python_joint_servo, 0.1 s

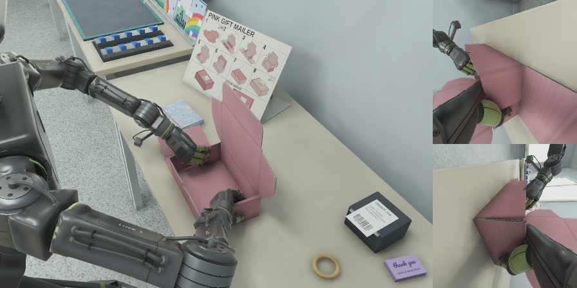R joints 81 44 -126 103 -39 -19 64, 507 -116 837, 73 3 -69, 1 100 6, 7, tips 12 34 124, 20 58 124, 4 55 126, -12 56 121, -28 57 109. L joints 44 50 -74 106 35 -27 -51, 510 133 844, 82 3 -58, 11 97 21, 0, tips 18 -41 124, 22 -55 127, 4 -51 124, -12 -48 120, -28 -49 109. Torso joints 456. Base. Camera 149 -745 1733, 32 68 -66, 90 -43 -1
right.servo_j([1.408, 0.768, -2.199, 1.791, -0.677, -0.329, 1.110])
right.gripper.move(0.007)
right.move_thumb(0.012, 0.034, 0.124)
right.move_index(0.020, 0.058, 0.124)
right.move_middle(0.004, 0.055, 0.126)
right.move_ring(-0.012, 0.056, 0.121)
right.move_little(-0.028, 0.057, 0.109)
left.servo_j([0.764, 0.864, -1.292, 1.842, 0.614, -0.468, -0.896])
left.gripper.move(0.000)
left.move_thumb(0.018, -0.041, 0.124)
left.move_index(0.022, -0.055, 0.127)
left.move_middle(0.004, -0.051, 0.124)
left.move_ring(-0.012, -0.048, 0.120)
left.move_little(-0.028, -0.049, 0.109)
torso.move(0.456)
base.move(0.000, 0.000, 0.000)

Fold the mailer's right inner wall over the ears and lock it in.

right.servo_j([1.358, 0.751, -2.189, 1.766, -0.715, -0.364, 1.084])
right.gripper.move(0.000)
right.move_thumb(0.016, 0.045, 0.121)
right.move_middle(0.004, 0.051, 0.124)
right.move_little(-0.027, 0.055, 0.109)
left.servo_j([0.768, 0.862, -1.295, 1.840, 0.617, -0.471, -0.898])
left.move_thumb(0.017, -0.069, 0.110)
left.move_index(0.019, -0.036, 0.118)
left.move_middle(0.004, -0.046, 0.121)
left.move_little(-0.028, -0.050, 0.109)
